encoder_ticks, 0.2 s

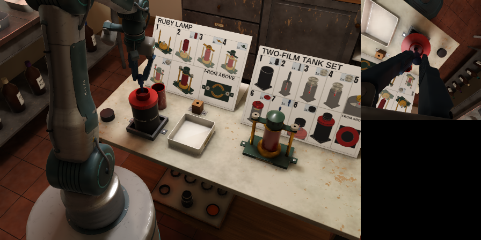R joints -15 12 116 6 53 -5, 450 135 248, -4 8 -100, -28 96 8, 18. Torso joints 243. Base. Camera -276 -473 945, 61 37 -70, 49 -87 -5
1875,2187,3369,2116,2648,1992,18,243,0,0,2048

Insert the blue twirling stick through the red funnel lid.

1880,2212,3388,2130,2606,1974,0,243,0,0,2048
